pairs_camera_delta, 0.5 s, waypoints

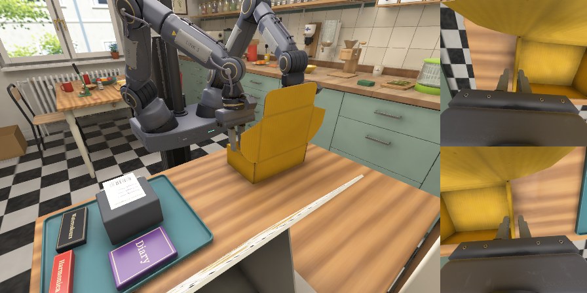R 54 -2 657, 10 92 37, -86 27 -44, 19. L 255 -64 756, 10 92 38, -86 27 -44, 19. Base. Camera 419, -2 -87 -49

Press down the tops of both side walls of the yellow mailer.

R: position x=-4 y=+16 z=+8 rotation rx=+0.2 ry=+0.0 rz=+0.2 | L: position x=+3 y=+14 z=+13 rotation rx=+0.1 ry=-0.1 rz=+0.0 | base forward=+0 left=+0 turn_left=+0.0
